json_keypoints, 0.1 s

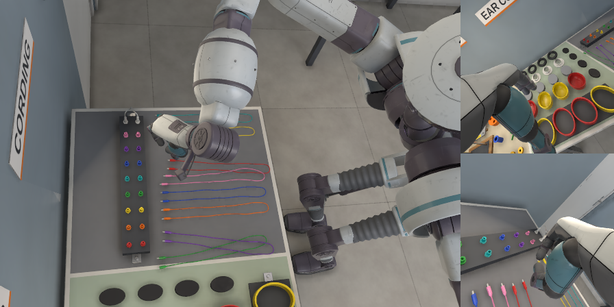R 734 -83 71, 2 -11 -99, 63 -77 10, 0, tips 23 45 133, 27 73 135, 9 54 92. L 435 518 252, 0 0 -100, -100 0 0, 119, tips 21 14 152, 30 -130 154, 6 -130 154. Base. Camera 805 437 1068, -22 -44 -87, -98 11 19
{"right": {"points": [731.4, -69.2, 190.6, 727.7, -75.0, 70.4, 740.4, -90.4, 72.4], "thumb": [23.5, 44.5, 133.1], "index": [26.8, 73.1, 135.3], "middle": [8.9, 54.4, 92.3]}, "left": {"points": [435.3, 517.9, 372.3, 365.8, 518.0, 252.4, 504.8, 517.9, 252.3], "thumb": [21.4, 13.6, 151.9], "index": [29.9, -129.6, 153.6], "middle": [5.8, -130.1, 154.5]}, "base": [0.0, 0.0, 0.000]}

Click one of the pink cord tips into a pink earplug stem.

{"right": {"points": [697.2, -53.5, 183.6, 714.8, -47.7, 64.6, 722.1, -66.3, 66.5], "thumb": [23.5, 44.6, 133.1], "index": [26.5, 73.3, 135.8], "middle": [8.9, 54.5, 92.5]}, "left": {"points": [435.1, 517.8, 372.4, 365.6, 517.9, 252.4, 504.6, 517.8, 252.5]}, "base": [-0.1, 0.0, 0.000]}
